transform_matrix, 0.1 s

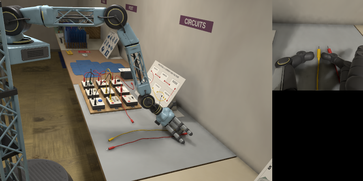R 625 -709 10, 53 -59 -61, -66 -74 14, 19, tips 0 -22 157, 30 124 158, 0 20 160, -30 124 158. Base. Camera -431 -1201 712, 72 58 -39, 65 -76 8
matrix: 0.534 -0.662 0.526 0.625 -0.333 -0.737 -0.588 -0.709 0.777 0.139 -0.614 0.010; gripper: 0.019; thumb: 0.000 -0.022 0.157; index: 0.030 0.124 0.158; middle: 0.000 0.020 0.160; ring: -0.030 0.124 0.158
base: 0.000 0.000 0.000

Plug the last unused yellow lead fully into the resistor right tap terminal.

matrix: 0.539 -0.663 0.519 0.622 -0.329 -0.733 -0.596 -0.712 0.775 0.151 -0.613 0.003; gripper: 0.020; thumb: 0.000 -0.022 0.159; index: 0.030 0.125 0.157; middle: 0.000 0.021 0.160; ring: -0.030 0.125 0.156
